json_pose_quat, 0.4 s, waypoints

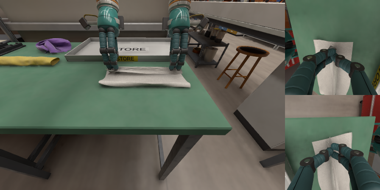R 501 -106 29, -46 -1 -89, -89 2 45, 0, tips 0 -6 146, 12 4 147, -12 3 147. L 498 95 32, -47 -1 -88, 88 -3 -47, 0, tips 0 3 145, 12 0 146, -12 -6 147. Base. Head 0 43. Camera 191 0 184, 73 0 -68, 0 -100 0
{"right": {"position": [0.501, -0.106, 0.029], "rotation": [0.169, 0.680, -0.695, -0.162], "gripper": 0.000, "thumb": [0.000, -0.006, 0.146], "index": [0.012, 0.004, 0.147], "middle": [-0.012, 0.003, 0.147]}, "left": {"position": [0.498, 0.095, 0.032], "rotation": [0.164, -0.695, -0.677, 0.177], "gripper": 0.000, "thumb": [0.000, 0.003, 0.145], "index": [0.012, 0.000, 0.146], "middle": [-0.012, -0.006, 0.147]}, "base": [0.000, 0.000, 0.000], "head": [-0.001, 0.748]}

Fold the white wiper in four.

{"right": {"position": [0.503, -0.107, 0.027], "rotation": [0.168, 0.680, -0.695, -0.160], "gripper": 0.001, "thumb": [0.000, 0.007, 0.140], "index": [0.012, -0.006, 0.142], "middle": [-0.012, -0.006, 0.143]}, "left": {"position": [0.501, 0.096, 0.030], "rotation": [0.161, -0.696, -0.678, 0.174], "thumb": [0.000, -0.006, 0.140], "index": [0.012, 0.005, 0.143], "middle": [-0.012, 0.004, 0.143]}}
